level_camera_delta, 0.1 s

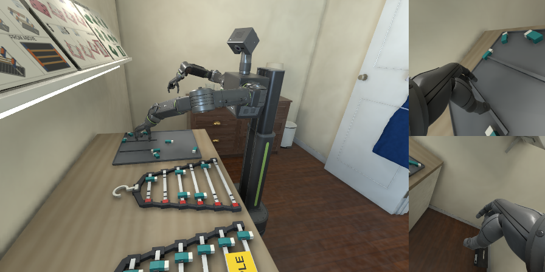R -226 300 1429, 0 100 0, -100 0 7, 36, tips 13 6 105, 12 72 106, 5 36 62, -8 34 56, -18 33 50. L -322 461 917, -5 100 0, 100 5 -6, 37, tips 13 -5 104, 12 -73 105, 5 -37 62, -8 -34 55, -18 -33 50. Base. Camera 523, 2 42 91, 100 -4 0

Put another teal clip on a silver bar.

R500500500500500500501t500500500i500500500m500500500r500500500l499500499 L481500572500508499501t500500500i501500500m500500500r500500500l500500500 B500500500
